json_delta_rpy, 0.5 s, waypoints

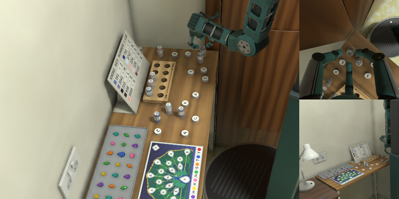R 398 -208 80, 1 -27 -96, -46 85 -24, 39, tips 0 -28 153, 24 14 153, -24 14 153. Base. Camera -205 1067 1258, 40 -55 -74, -86 -51 -9

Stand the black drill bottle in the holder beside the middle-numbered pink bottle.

{"arm": {"position": {"x": -1.5, "y": -4.3, "z": -9.5}, "rotation": {"roll": -0.5, "pitch": -0.1, "yaw": 0.3}, "thumb": {"thumb_x": 0.0, "thumb_y": -0.2, "thumb_z": 0.1}, "index": {"index_x": 0.0, "index_y": 0.3, "index_z": 0.0}, "middle": {"middle_x": 0.1, "middle_y": -0.2, "middle_z": -0.1}}}
